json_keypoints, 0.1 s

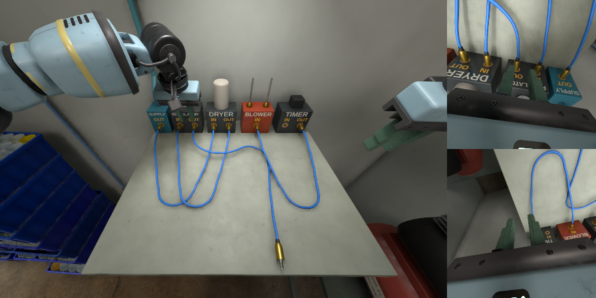R 427 -306 179, 28 -1 -96, 4 100 0, 25. L 631 119 103, 26 -2 -97, 5 100 0, 25. Base. Head 0 45. Camera 218 0 377, 70 0 -71, 0 -100 0
{"right": {"points": [393.9, -304.2, 294.4, 426.5, -327.8, 179.2, 428.4, -283.3, 179.2]}, "left": {"points": [600.0, 120.5, 219.2, 632.4, 141.2, 103.2, 630.2, 96.0, 103.4]}, "base": [0.0, 0.0, 0.000], "head": [0.000, 0.793]}

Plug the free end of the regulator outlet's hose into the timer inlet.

{"right": {"points": [383.7, -278.4, 285.3, 408.3, -310.7, 170.2, 422.5, -268.6, 170.0]}, "left": {"points": [566.6, 156.7, 239.8, 600.0, 175.8, 123.9, 595.6, 130.8, 124.0]}}
